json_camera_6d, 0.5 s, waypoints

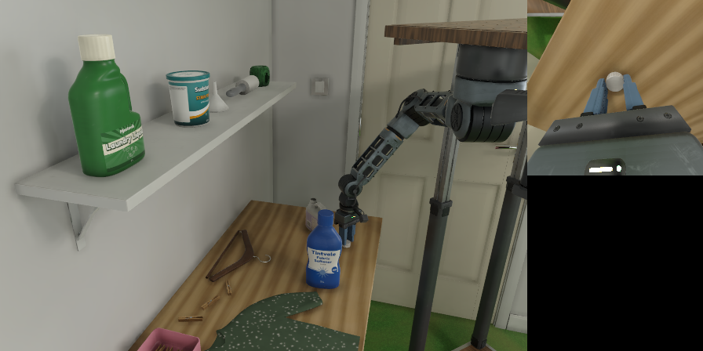R 316 244 1579, 2 92 38, -80 24 -55, 31. Camera 873, -2 -92 -39
{"arm": {"position": [0.316, 0.244, 1.579], "rotation": [0.601, 0.295, -0.743, -0.799, 0.243, -0.550], "gripper": 0.031}}

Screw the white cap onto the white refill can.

{"arm": {"position": [0.276, 0.099, 1.577], "rotation": [0.601, 0.295, -0.743, -0.799, 0.242, -0.550], "gripper": 0.000}}
